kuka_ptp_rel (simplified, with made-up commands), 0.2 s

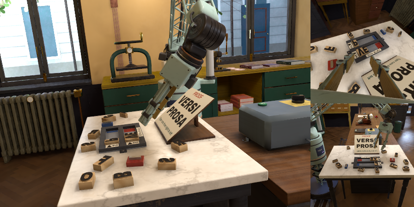R joints -18 52 79 -36 73 -46, 881 73 113, -10 -62 -78, -99 15 1, 68. Torso joints 196. Base. Camera 1707 354 356, -93 -29 -23, -28 96 -8

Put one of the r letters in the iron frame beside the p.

PTP_REL {A1 -1.05, A2 -1.74, A3 3.55, A4 -2.55, A5 -5.30, A6 -3.41}
